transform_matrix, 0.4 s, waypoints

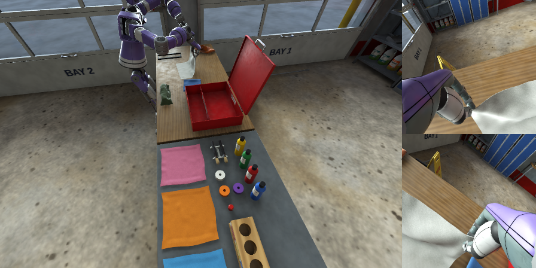R 480 -202 1044, -18 0 -98, 98 0 -18, 0, tips 16 42 123, 17 54 124, 7 45 63, -10 44 55. L 480 75 1045, -14 -27 -95, -97 -15 19, 0, tips 10 -46 121, 20 -50 124, 6 -45 63, -10 -43 56. Base. Camera 277 -1669 1734, 10 64 -76, 98 -18 -2
right matrix: 0.005 0.983 -0.185 0.480 1.000 -0.005 0.001 -0.202 0.000 -0.185 -0.983 1.044; gripper: 0.000; thumb: 0.016 0.042 0.123; index: 0.017 0.054 0.124; middle: 0.007 0.045 0.063; ring: -0.010 0.044 0.055
left matrix: 0.189 -0.972 -0.141 0.480 -0.951 -0.145 -0.273 0.075 0.244 0.186 -0.952 1.045; gripper: 0.000; thumb: 0.010 -0.046 0.121; index: 0.020 -0.050 0.124; middle: 0.006 -0.045 0.063; ring: -0.010 -0.043 0.056
base: 0.000 0.000 0.000

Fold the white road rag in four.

right matrix: 0.003 0.986 -0.165 0.510 1.000 -0.002 0.002 -0.203 0.002 -0.165 -0.986 1.023; thumb: 0.017 0.057 0.116; index: 0.019 0.039 0.117; ring: -0.010 0.043 0.056
left matrix: 0.182 -0.976 -0.122 0.510 -0.952 -0.144 -0.271 0.074 0.247 0.165 -0.955 1.023; thumb: 0.018 -0.057 0.117; index: 0.020 -0.038 0.117; middle: 0.006 -0.044 0.063; ring: -0.010 -0.042 0.056
